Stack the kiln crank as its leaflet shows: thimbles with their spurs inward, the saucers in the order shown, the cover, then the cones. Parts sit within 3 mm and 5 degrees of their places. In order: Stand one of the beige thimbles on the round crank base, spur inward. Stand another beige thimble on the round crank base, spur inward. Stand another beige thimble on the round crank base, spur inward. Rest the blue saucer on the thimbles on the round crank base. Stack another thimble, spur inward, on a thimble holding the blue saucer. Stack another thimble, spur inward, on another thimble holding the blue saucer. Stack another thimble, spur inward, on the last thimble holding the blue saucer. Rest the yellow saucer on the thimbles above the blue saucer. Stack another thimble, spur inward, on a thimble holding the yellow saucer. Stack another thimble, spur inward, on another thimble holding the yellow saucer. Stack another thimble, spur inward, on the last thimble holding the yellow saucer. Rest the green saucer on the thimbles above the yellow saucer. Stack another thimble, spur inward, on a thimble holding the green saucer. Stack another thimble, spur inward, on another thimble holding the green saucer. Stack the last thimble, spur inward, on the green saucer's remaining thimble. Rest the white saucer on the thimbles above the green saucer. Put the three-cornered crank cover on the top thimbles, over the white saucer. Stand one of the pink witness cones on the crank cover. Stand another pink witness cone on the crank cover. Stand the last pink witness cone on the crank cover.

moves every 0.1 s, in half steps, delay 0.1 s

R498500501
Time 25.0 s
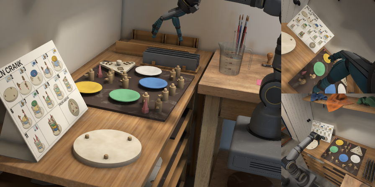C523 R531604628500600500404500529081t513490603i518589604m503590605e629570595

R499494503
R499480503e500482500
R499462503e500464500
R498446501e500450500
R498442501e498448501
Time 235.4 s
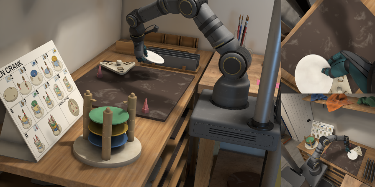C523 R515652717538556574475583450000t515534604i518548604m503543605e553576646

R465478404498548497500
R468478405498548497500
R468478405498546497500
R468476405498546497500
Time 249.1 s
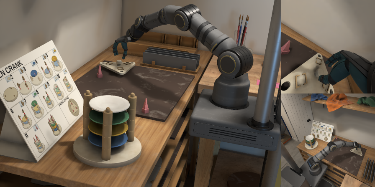C523 R486664747492599507426489567038t512514605i517565605m504565605e552595667

R498530501
hold
R500504500
hold
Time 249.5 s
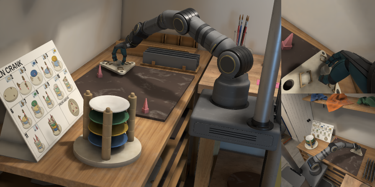C523 R485669747492599507426489567038t512514605i517565605m504565605e552597668

Rt501504500i500497500m500497500
Rt501509500i500492500m500492500
Rt500513500i500488500m500488500
Rt500512500i500488500m500488500
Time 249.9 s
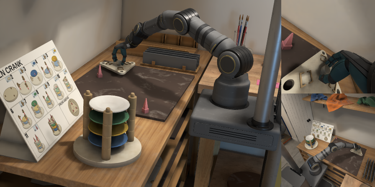C523 R485669747492599507426489567032t513517605i517562605m504562605e552598668

Rt500503499i500497499m500499499
Rt501509497i500496498m500499498
Rt502516494i500492496m500496497
Rt502518494i500490497
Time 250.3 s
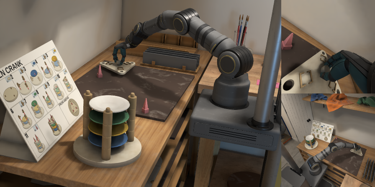C523 R485669747492599507426489567021t513523605i518556605m504557605e552598668

Rt501512497i499492498m500495499
Rt501511497
Ri499492498
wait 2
R503476501
R502450499
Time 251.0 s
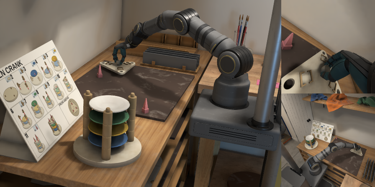C523 R485669747492599507426489567019t513524604i518555605m503556605e552598668

R500422488500498500500t501512496
R499412471500492500500t501514496i500491498m500494498
R496422439500484500500t501516495i500489497
R493438411500474500500t501517494m501493497
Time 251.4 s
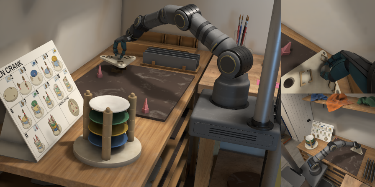C523 R485659745492599507425489566019t513524604i518555605m503556605e553591665

R492456386499468498500t501518494i499488496m501492497e530424449
R489464373499464498500e533430450
R489470369499462498500e536436450
R488470367500462500500e539444456
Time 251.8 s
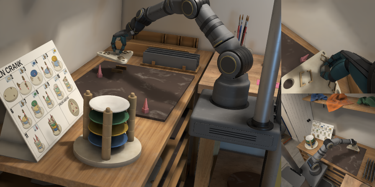C523 R484650728491599506415489552018t513524604i518554605m504556605e558578657

R490470368500462500500e539452456
R490470368498462501500e537458457
R489470366497462499500
R488470367497462499500
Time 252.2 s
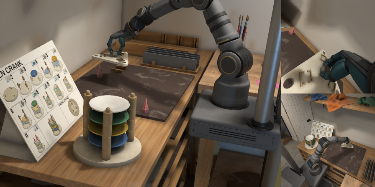C523 R482645704490599504406489531018t513524604i518554605m504556605e565569649

R488470367499462498500
R489470369499462498500
R489470369500462500500
R489472369498462501500
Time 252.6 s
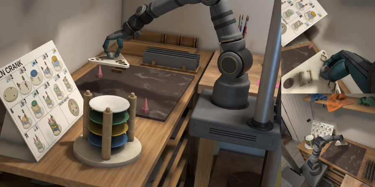C523 R480640680490599501401489508018t513524604i518554605m504556605e570563642

R489470369498462501500
R489470369499462498500
R489470369499462498500
R490470371499462498500
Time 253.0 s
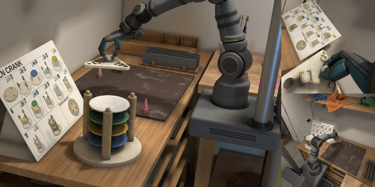C523 R478635657489599499402489485018t513524604i518554605m504556605e574561636

R490470371498462501500
R490470371498462501500
R488470372498462501500
R487470370500462500500
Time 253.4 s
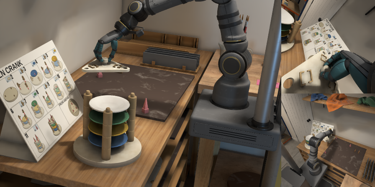C523 R476630633490599496408489463018t513524604i518554605m504556605e575560632

R490470371500462500500
R492470371500464500500
R503470374498462501500
R518470379498462501500
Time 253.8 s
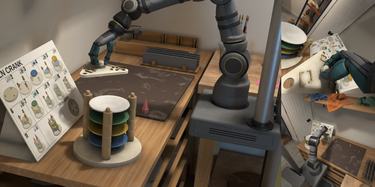C523 R474625610492599494419490443018t513524604i518554605m504556605e573560629

R538472386498460501500
R552474389500460500500
R553480391500460500500
R547490392499462498500
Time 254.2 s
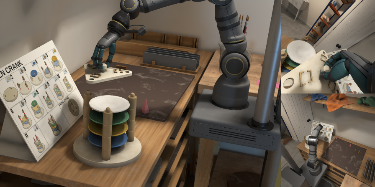C523 R480620586493599492437490423018t513524604i518554605m504556605e573560626

R530504395497464499500
R515516402497468499500
R505520422500476500500
R501514448500484500500
